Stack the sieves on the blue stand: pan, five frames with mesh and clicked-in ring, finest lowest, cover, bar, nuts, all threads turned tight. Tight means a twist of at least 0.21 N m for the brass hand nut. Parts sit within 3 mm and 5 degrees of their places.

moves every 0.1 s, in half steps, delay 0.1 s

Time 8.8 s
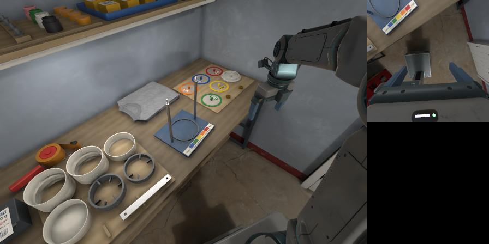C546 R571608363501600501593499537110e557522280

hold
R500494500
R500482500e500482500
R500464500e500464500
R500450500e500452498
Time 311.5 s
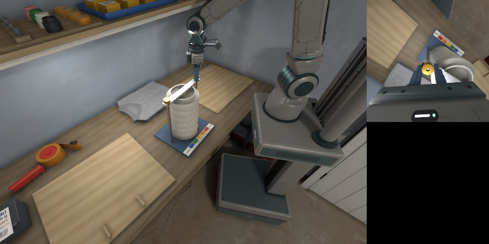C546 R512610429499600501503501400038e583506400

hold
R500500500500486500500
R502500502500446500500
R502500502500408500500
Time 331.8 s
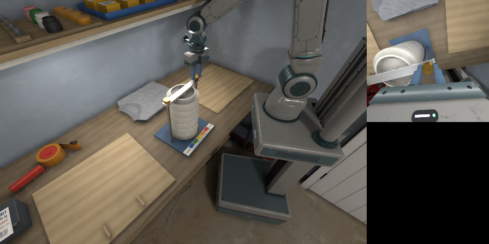C546 R512610429499600499582501557027e584505404

R500500502502612498500
R500500502502586498500
R500500502500556498500
R500500502500540498500
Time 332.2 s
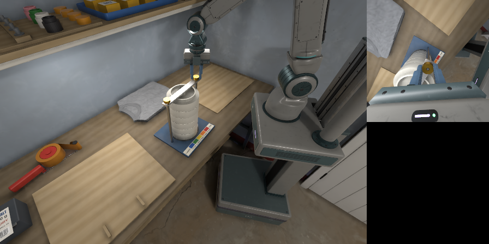C546 R512610429499600500599501486027e584505403

R500500502500536498500
R500500502500536498500
R500500502500536498500
R500500502500536498500
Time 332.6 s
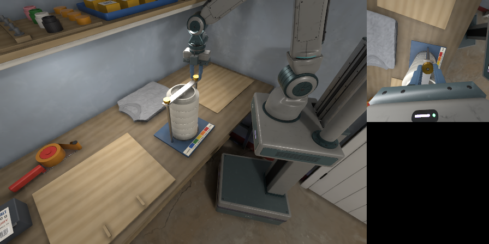C546 R512610429499600500592501460027e584505402

R500500502500534498500
R500500502500534498500
R500500502500536498500
R500500502500536498500
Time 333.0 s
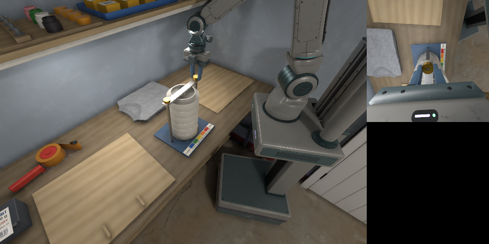C546 R512610429498600500579501439027e583505402

R500500502500534498500
R500500502500528498500
R500500500500494500500
hold
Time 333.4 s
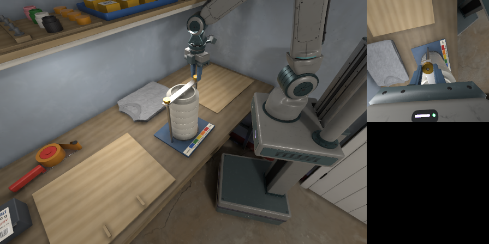C546 R512610429499600500563501422027e583506401

hold
hold
hold
R500500502500520500500
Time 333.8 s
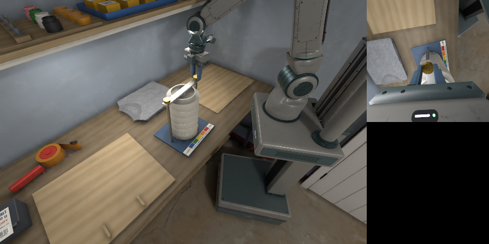C546 R512610429499600500568501427027e583506401

R500500502500536500500
R500500502500532500500
hold
hold
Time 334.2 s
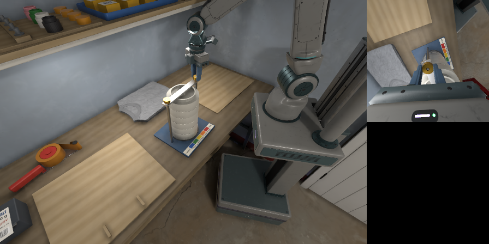C546 R512610429499600500555501417027e583506401

R500500500
hold
R500500500500502500517
hold
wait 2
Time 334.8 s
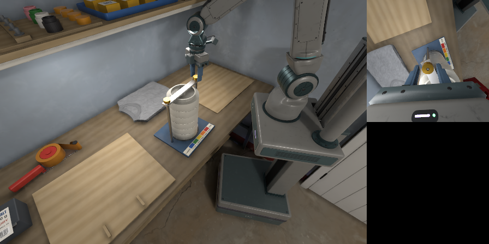C546 R512610429499600500555501416044e583506401

R500490500
R500474500
R504452503
R509434505
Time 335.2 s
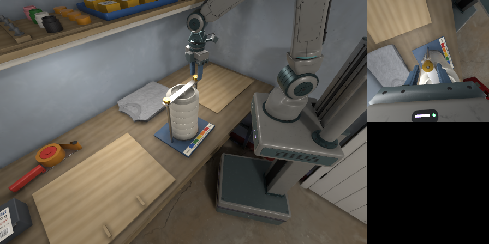C546 R512607429499600500554501416044e584505401

R524430515
R548442531
R561462539
R560480537
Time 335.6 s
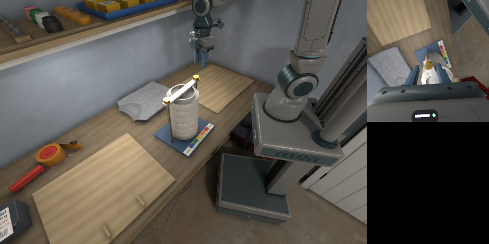C546 R519594433499600500554501416044e594503401

R545492526
R531496521
R518496513
R509498505
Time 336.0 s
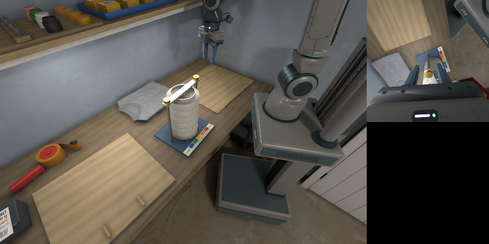C546 R527592438499600500554501416044e602502401

hold
hold
hold
hold
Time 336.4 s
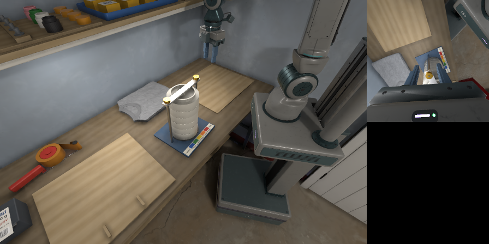C546 R528592438499600500554501416044e602502401

hold
hold
hold
hold
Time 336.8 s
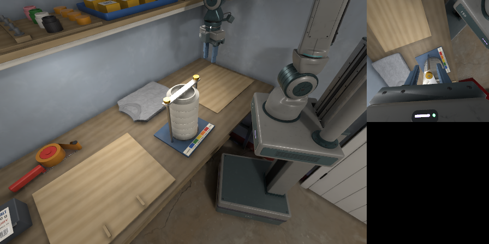C546 R528592438499600500554501416044e602502401

done
